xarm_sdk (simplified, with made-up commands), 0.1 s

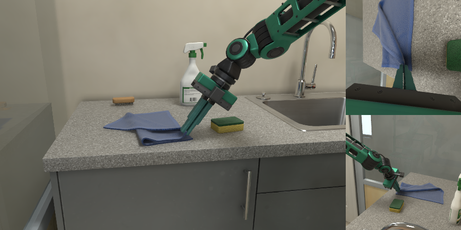R 552 -543 943, 57 -3 -82, -82 3 -57, 4. Camera 706 266 1239, -13 -95 -29, -99 14 0
arm.set_servo_cartesian([552.5, -543.4, 942.9, -145.1, -0.1, -92.4])
arm.set_gripper_position(25)

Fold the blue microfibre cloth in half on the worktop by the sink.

arm.set_servo_cartesian([551.8, -543.9, 943.0, -145.1, -0.1, -92.4])
arm.set_gripper_position(157)
